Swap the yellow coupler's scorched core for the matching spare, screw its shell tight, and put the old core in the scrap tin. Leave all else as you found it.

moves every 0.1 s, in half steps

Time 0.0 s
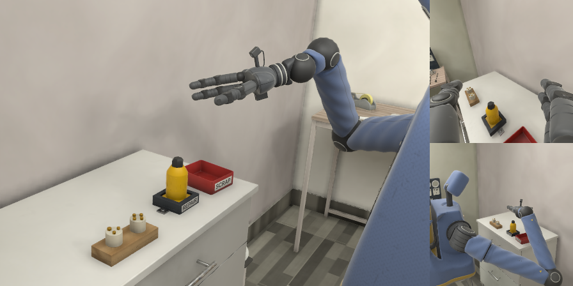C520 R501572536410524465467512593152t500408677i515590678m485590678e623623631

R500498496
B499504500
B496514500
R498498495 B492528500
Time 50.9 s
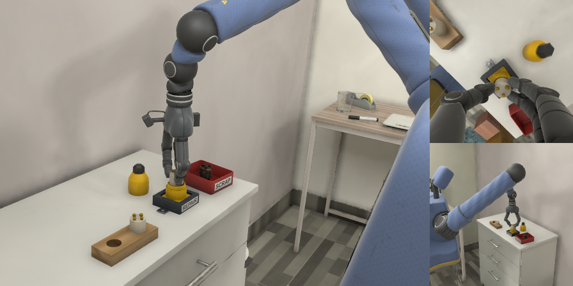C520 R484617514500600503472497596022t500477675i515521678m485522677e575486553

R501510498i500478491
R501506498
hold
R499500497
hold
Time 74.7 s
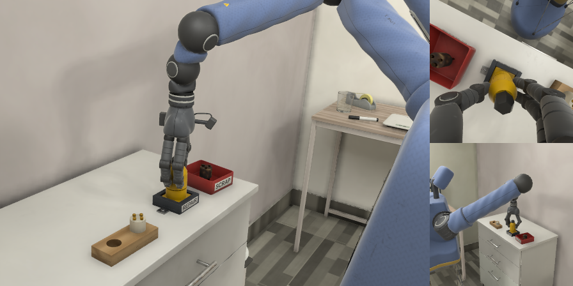C520 R484619515498600498473498404041t500468676i515531678m485532678e577501565

R501500494500596500500e496522514
R500500496499596502500
R500502496501598503500e497522512
R500502496500596500500t500523493i500482495m500482495e495516506
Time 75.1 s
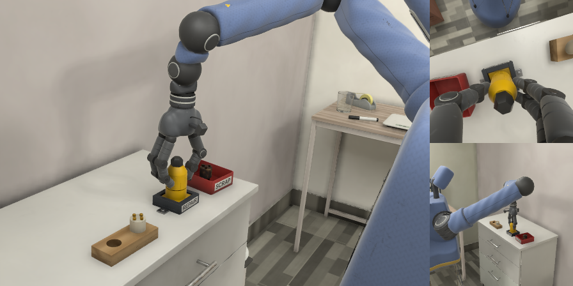C520 R484619515498600500416498445041t500468676i515531678m485532678e576505568

R498500495500578500500t500508498i500494499m500494499e497490492
R500500496500556500500t500499500i500501500m500501500e500480487
R500500496500528500500t500498500i500502500m500502500
R500500496500510500500t500498500i500504500m500503500
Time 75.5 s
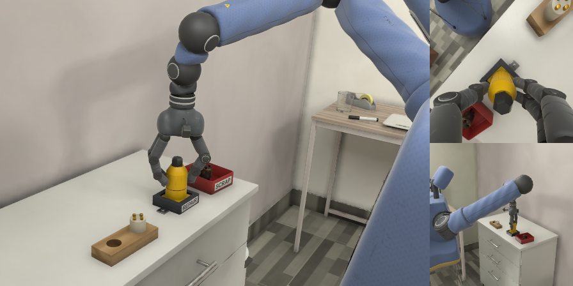C520 R484619515498600501401498484044t500466677i515532678m485533678e576502566

Rt500497500i500504500m500504500
Rt500494500i500506500m500506500
Rm500504500
Rt500497500
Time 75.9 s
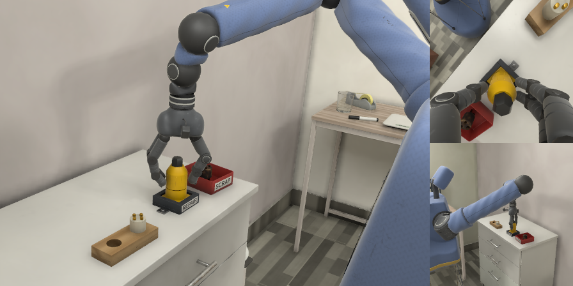C520 R484619514498600501401498486056t500460677i515538678m485539678e576502566

R501496498500498500500
R501498498500484500500
R501498498500464500500
R500498500500438500500e504490495
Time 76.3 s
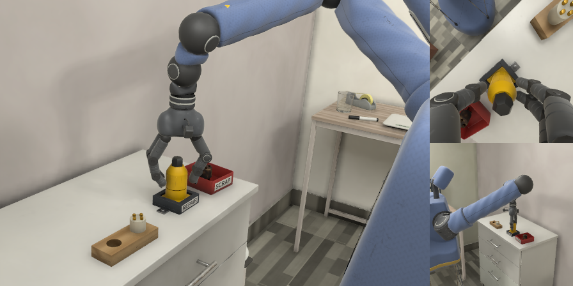C520 R484619515498600500404498473057t500459677i515539678m485539678e576502566

R500496500500416500500
R499496497501404498500e502482490
R498498499501402498500
R498498499500402500500e501482487
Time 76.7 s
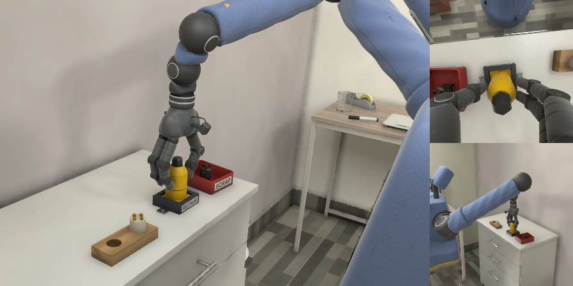C520 R484619515498600499441498419057t500459677i515539678m485539678e577498563

R500498500500404500500
R499496497500402500500e499480484
R499498497501402498500
R497496497500404500500e496478480
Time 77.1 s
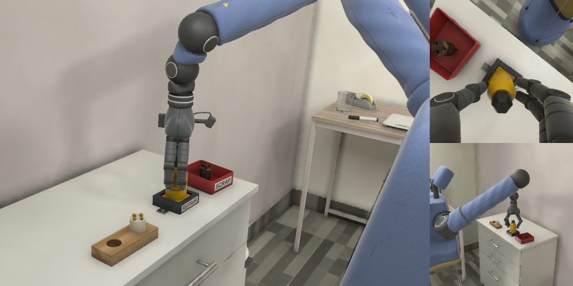C520 R484619515499600498500498400057t500459677i515539678m485539678e577493560

R499498497500404500500
R499496497500404500500
R499498497501402498500e494476475
R499498497501402498500
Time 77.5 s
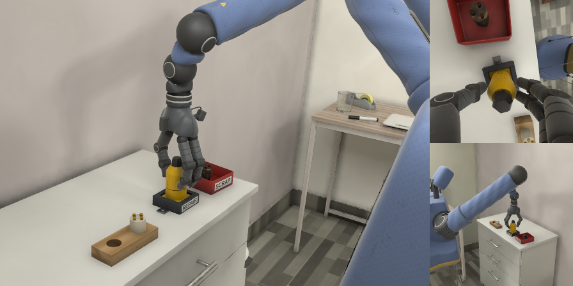C520 R484619515501600498573498431057t500459677i515539678m485539678e576488555

R500496496502402501500e495474473
R500496496500400500500
R500496496500398500500e494472471
R499498497500398500500
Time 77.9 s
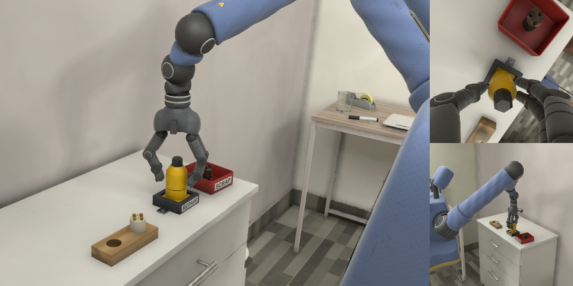C520 R483619514502600499599498489057t500459677i515539678m485539678e575482548

R500498496500398500500
R502498496501398498500e495474467
R502496496501398498500
R500494496500398500500e498472466
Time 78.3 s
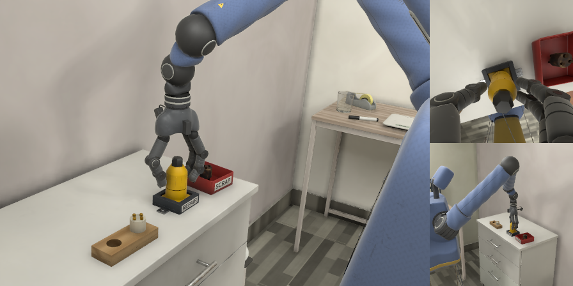C520 R484619514502600501574498567057t500459677i515539678m485539678e574475541

R502498496500398500500
R503498499500398500500
R501498498500402500500t500505500i500494500m500495500
R501496498500424500500e501502503
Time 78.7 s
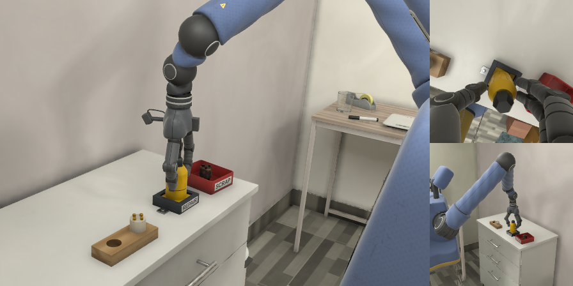C520 R484619514501600502517498599057t500459677i515539678m485539678e574470535

R502496496501446498500t500505500m500495500e503524532
R501498498500472500500t500506500i500494500m500495500e501532540
R499500497500494500500t500506500i500499500m500495500e499526530
Rt500501500m500495500e497522525
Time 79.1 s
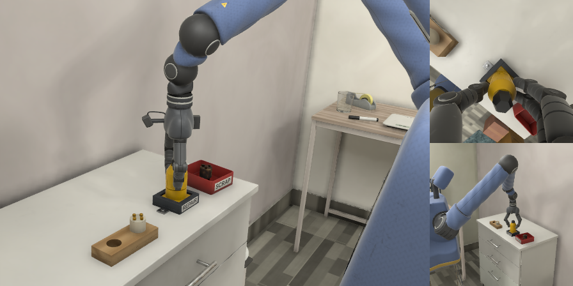C520 R484619514500600502484498599045t500465677i515532679m485533678e575474541

R500498496500506500500t500507498i500494499m500495499e497526530
R500498496500524500500t500517494i500484496m500486496e497534536
R499500497500548500500t500528490i500477493m500478493
R499498497502574501500t500529489i500476492m500476492
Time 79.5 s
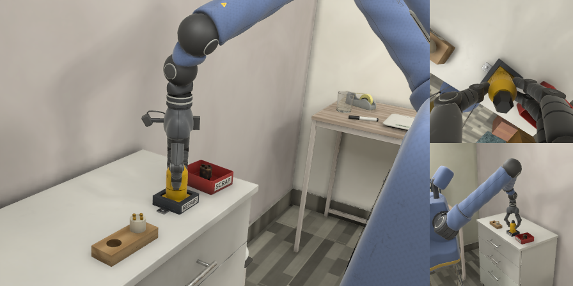C520 R484619514501600502501498600042t500468676i515531678m485532678e575480547

R499498497502592501500t500529489i500476492
R497498497500600500500e495532526
R499498497499602502500
R499498497499602502500
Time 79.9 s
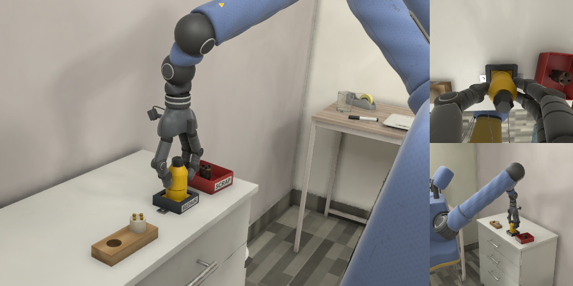C520 R484619514502600501567498575041t500468676i515531678m485532678e574486552

R499500497500600500500e496530527
R499498497500600500500
R500498496500602500500e499530526
R501500498499602502500
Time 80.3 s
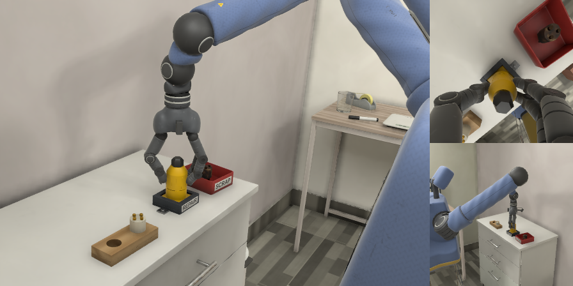C520 R484619515502600499600498510041t500468676i515531678m485532678e574492557

R501500498499600502500e504530526
R501500498500596500500
R500500496502592501500
R500500496502592501500e504514511
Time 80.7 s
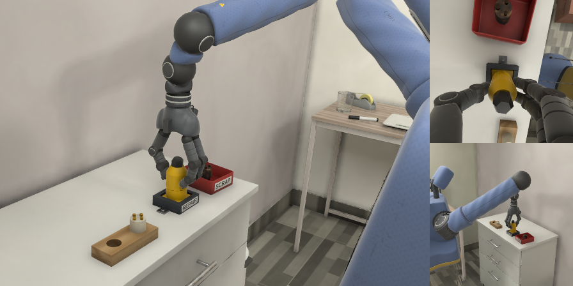C520 R484619515501600498581498442041t500468676i515531678m485532678e575497562

R502500496499592502500e506508507
R500500496499592502500
R502502496500594500500
R502502496500598500500e501528518
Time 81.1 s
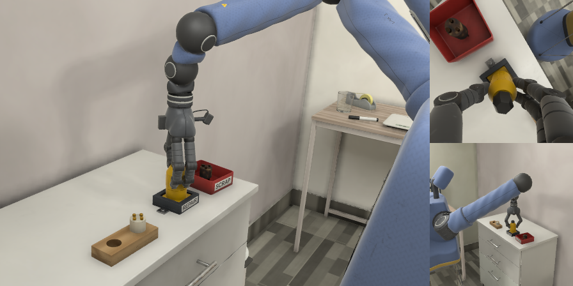C520 R484619515500600498525498403041t500468676i515531678m485531678e576500565

R500502496499598502500
R500500496501596503500
R500502496500596500500e498522514
R501502494500596500500
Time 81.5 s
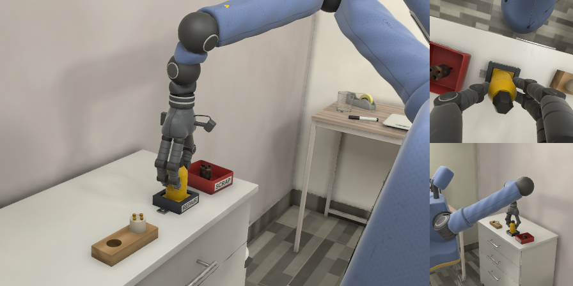C520 R484619515498600499455498411041t500468676i515531678m485531677e576505568

R501502494500596500500
R500502496499590502500e498510504
R500502496499572502500e501484489
R501500494502554501500e501482489
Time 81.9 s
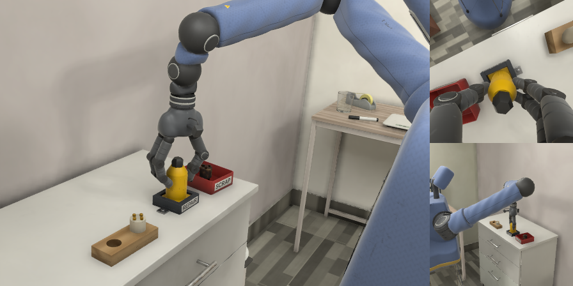C520 R484619515498600500411498455041t500467676i515530677m485531677e576505568

R498500495500544500500
R498502495500536500500
R500500496500528500500
R500500496500522500500e499504502
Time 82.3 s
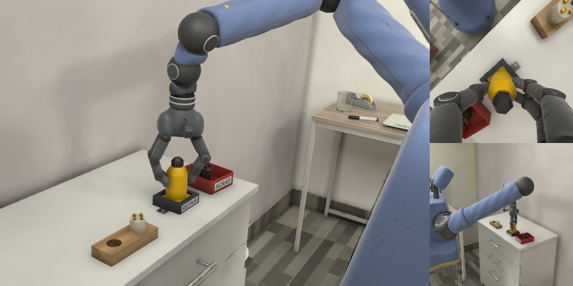C520 R484619515498600501402498480041t500467676i515530677m485531677e575505567

R498500495499514502500
R498500495499510502500
hold
hold
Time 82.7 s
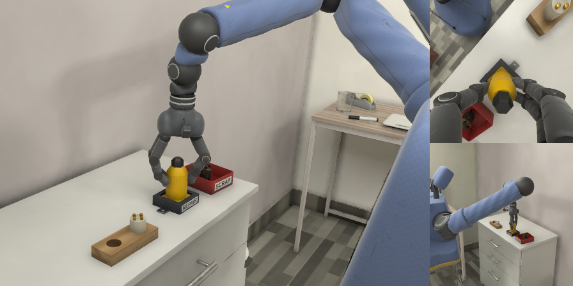C520 R484619515498600500401498485041t500467676i515530677m485531677e576505568

R498500495502504501500t500526492i500481495m500481495
Rt500511497i500492498m500492498
R500500496500504500500t500499500i500501500m500501500
R500498496500502500500t500498500i500502500m500502500
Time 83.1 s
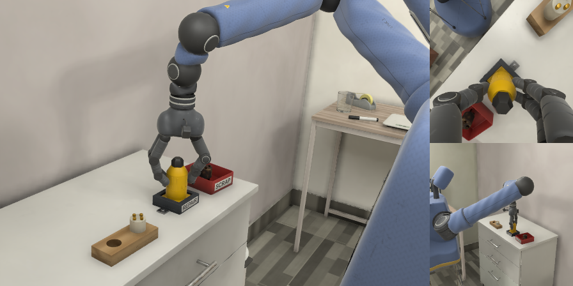C520 R484619515498600501401498485043t500465676i515530678m485532678e576505567

R499488497t500498500i500503500m500503500e505478489
R499474497t500497500i500504500m500503500e513454477
R500450496t500490500i500512500m500510500e519452478
R501432498t500482499i500517500m500515500e523462484
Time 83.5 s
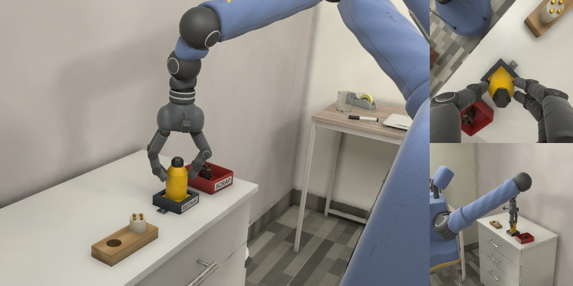C520 R484614514498600501401498485053t500461677i515536678m485537678e578497563

R502418501499502502500t500487500e531462485
R506414501502502505500
R517424501505500513500m500504500
R526444505508500521500
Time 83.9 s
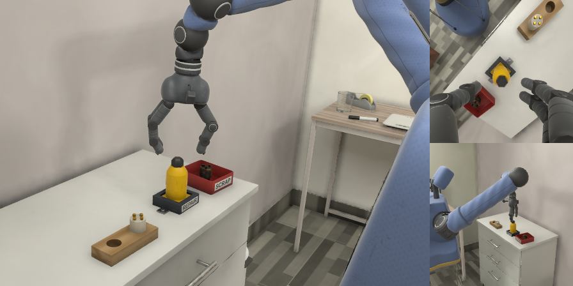C520 R486597515493600502401493486079t500448676i515549678m485550678e587489561

R533458510510500527500
R534464511511500529500e589492523
R535466510513502530500
R532468508511502529500
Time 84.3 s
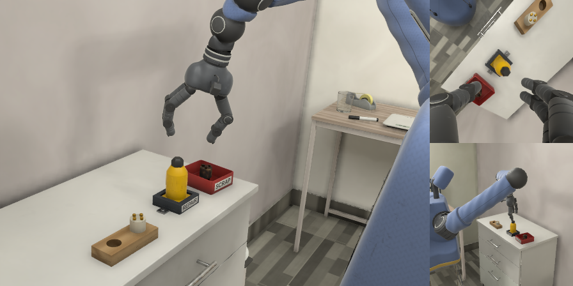C520 R493590518472595510405474485080t500448676i515550678m485550678e605487566

R525474507509500524500
R522480506507500519500
R514486502506500511500
R509490500504500506500
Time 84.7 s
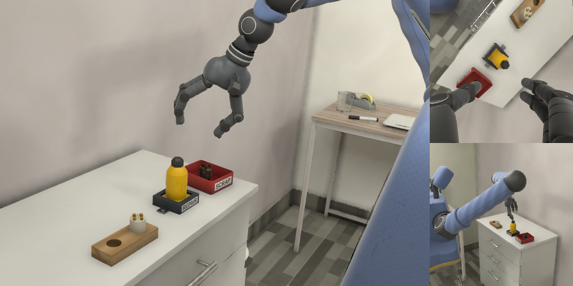C520 R497585520459590516409461483080t500448676i515550678m485550678e617488568

R503492499503500503500
R503494499501500503500
hold
hold
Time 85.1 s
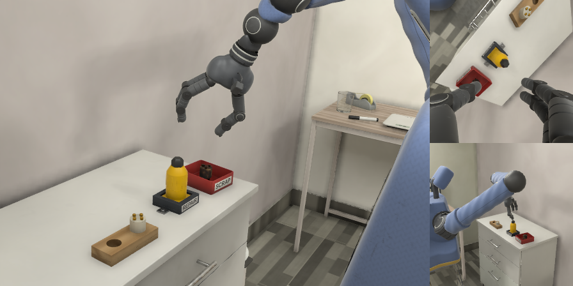C520 R498584520457589516410459483080t500448676i515550678m485550678e619488569

hold
hold
hold
hold
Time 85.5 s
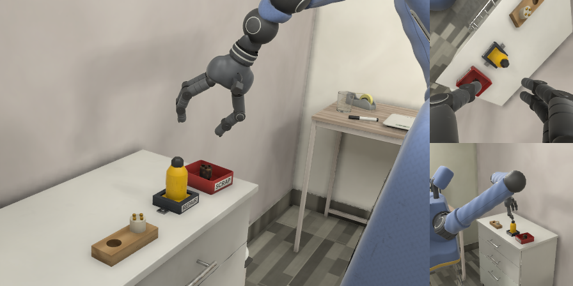C520 R498585520457589516410459483080t500448676i515550678m485550678e619488569

hold
hold
hold
hold
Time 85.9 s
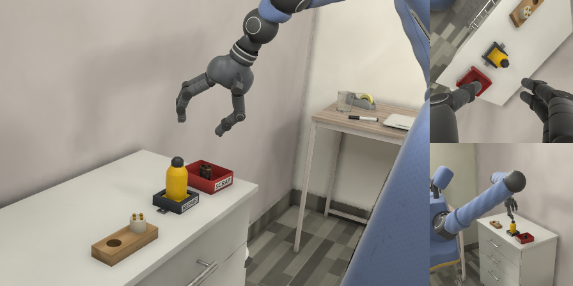C520 R498585520457589516410459483080t500448676i515550678m485550678e619488569

done
